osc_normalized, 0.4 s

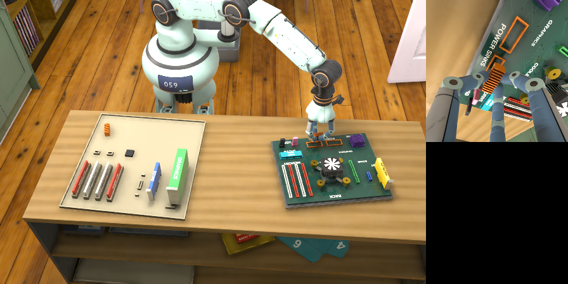R 427 549 72, 10 0 -100, 98 17 10, 16, tips 0 -23 147, 13 7 146, -8 7 147. Base. Camera 1472 325 1176, -67 -9 -74, -9 100 -4

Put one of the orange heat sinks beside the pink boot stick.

[-0.001, 0.006, -0.037, 0.010, -0.004, 0.000, 0.99, 0.000, 0.000, 0.000, 0.000, 0.000, 0.000, 0.000, 0.000, 0.000, 0.000, 0.000, 0.000]
